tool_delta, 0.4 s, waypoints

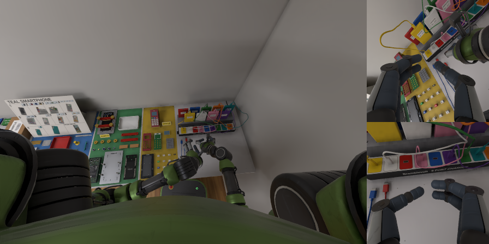R 150 880 335, 3 71 70, 100 -7 3, 13, tips 0 -15 129, 12 14 131, -12 14 131. L 51 728 243, -2 58 81, 69 60 -41, 25, tips 0 22 145, 12 -20 147, -12 -21 146. Base. Head 3 62. Camera 953, 0 88 47, 100 0 0

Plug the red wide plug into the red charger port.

R473452498509461490501t500500500i500500500m500500500 L418522498496498503501t500500500i500500500m500500501 B500500500 E500500
